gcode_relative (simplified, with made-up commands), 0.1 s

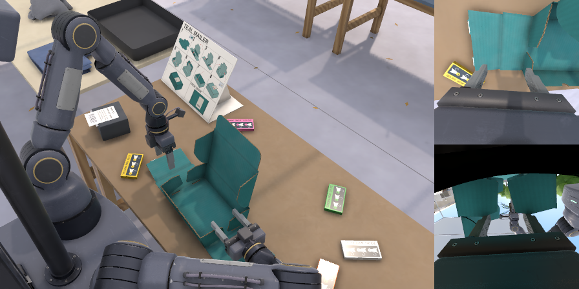R 409 -110 85, 9 100 -5, -100 9 1, 67. L 406 194 103, -1 -12 -99, -9 -99 12, 78. Base. Camera -48 -623 1098, 45 54 -71, 77 -64 0

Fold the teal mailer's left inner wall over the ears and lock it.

T1 G91 G1 X-0.2 Y0.4 Z0.1 A0.0 B0.0 C0.0 S68.3
T2 G91 G1 X10.4 Y17.7 Z-11.8 A-1.3 B0.3 C0.0 S77.7
